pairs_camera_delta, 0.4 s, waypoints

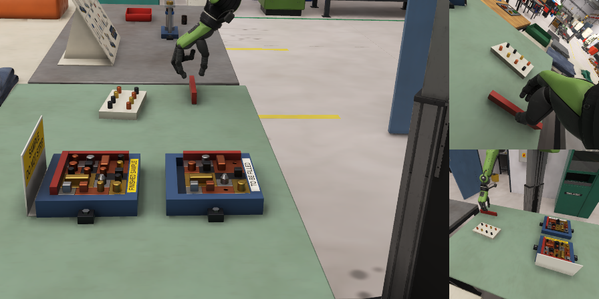R -90 -218 1745, 5 92 39, -99 10 -11, 34, tips 15 22 124, 24 72 126, 6 71 125, -10 40 66. Base. Camera 558, 4 -92 -39

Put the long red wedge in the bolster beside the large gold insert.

position x=+0 y=+7 z=+5 rotation rx=+0.5 ry=+2.2 rz=+2.2 grip=-1 thumb thumb_x=+0 thumb_y=+0 thumb_z=+0 ring ring_x=+0 ring_y=+0 ring_z=+0 | base forward=+0 left=+0 turn_left=+0.0
